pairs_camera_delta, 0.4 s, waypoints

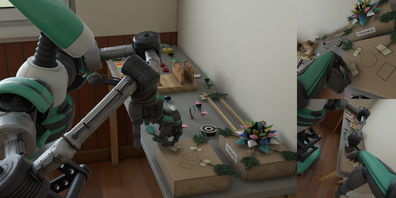R -20 80 1033, 0 91 42, 10 -42 90, 96, tips 15 -12 123, 21 106 124, 4 106 125, -13 107 122, -28 104 102. L 72 150 1353, 1 91 42, -67 31 -67, 0, tips 17 -38 107, 19 -52 108, 7 -44 65, -10 -42 57, -22 -41 52. Base. Camera 774, 0 -91 -42

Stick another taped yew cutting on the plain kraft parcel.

R: position x=+0 y=+0 z=+0 thumb thumb_x=+0 thumb_y=+0 thumb_z=+0 | L: position x=+3 y=+9 z=+8 rotation rx=+0.0 ry=-2.3 rz=-1.0 grip=+1 thumb thumb_x=+0 thumb_y=-3 thumb_z=-1 index index_x=+1 index_y=+4 index_z=-2 middle middle_x=+0 middle_y=+0 middle_z=+0 ring ring_x=+0 ring_y=+0 ring_z=+0 little little_x=+0 little_y=+0 little_z=+0 | base forward=+0 left=+0 turn_left=+0.0
